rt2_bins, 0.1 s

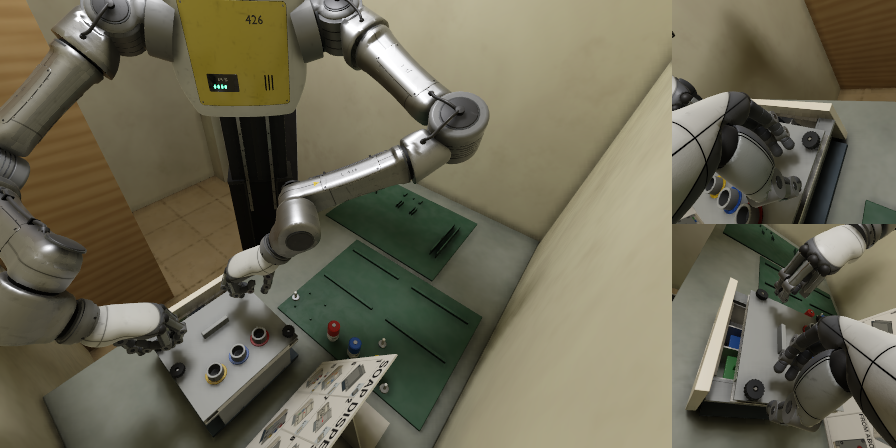R 584 -200 162, 1 -1 -100, -24 97 -1, 34, tips 15 26 134, 26 76 135, 7 76 135, -11 43 71. L 483 -20 162, -1 1 -100, 9 100 1, 33, tips 15 -26 134, 26 -75 136, 6 -76 135, -11 -44 71. Base. Camera 924 49 752, -72 18 -67, 19 98 6

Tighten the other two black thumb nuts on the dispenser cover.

0 134 132 127 128 128 168 172 128 128 128 128 128 128 128 128 128 128 128 128 140 137 128 130 127 168 174 128 128 128 128 128 128 128 128 128 128 128 128 128 128 128
